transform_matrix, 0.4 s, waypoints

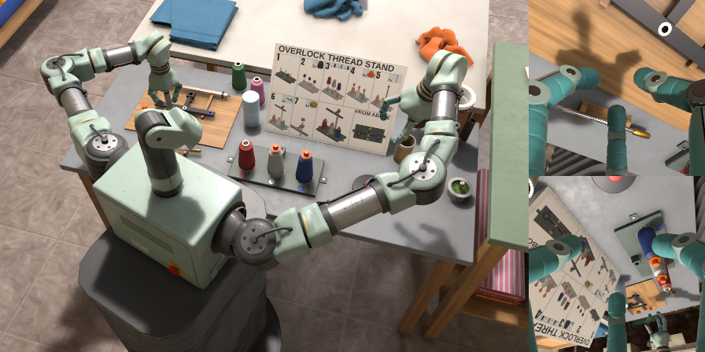R 568 -311 304, -5 29 -96, -78 59 22, 67, tips 0 -41 147, 36 21 147, -36 21 147. L 443 412 105, -1 0 -100, 99 -16 -1, 34, tips 0 25 147, 22 -13 146, -22 -13 146. Base. Camera -373 -507 1321, 49 32 -81, 54 -84 -1
right matrix: -0.627 -0.778 -0.045 0.568 -0.753 0.590 0.292 -0.311 -0.200 0.217 -0.955 0.304; gripper: 0.067; thumb: 0.000 -0.041 0.147; index: 0.036 0.021 0.147; middle: -0.036 0.021 0.147
left matrix: 0.156 0.988 -0.007 0.443 0.988 -0.156 0.001 0.412 0.000 -0.007 -1.000 0.105; gripper: 0.034; thumb: 0.000 0.025 0.147; index: 0.022 -0.013 0.146; middle: -0.022 -0.013 0.146
base: 0.000 0.000 0.000

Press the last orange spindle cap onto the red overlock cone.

right matrix: -0.627 -0.778 -0.046 0.569 -0.753 0.589 0.293 -0.312 -0.201 0.218 -0.955 0.304
left matrix: 0.025 1.000 0.004 0.440 1.000 -0.025 0.002 0.517 0.002 0.004 -1.000 0.080; gripper: 0.035; thumb: 0.000 0.026 0.147; index: 0.023 -0.013 0.146; middle: -0.022 -0.014 0.146
base: 0.000 0.000 -0.001
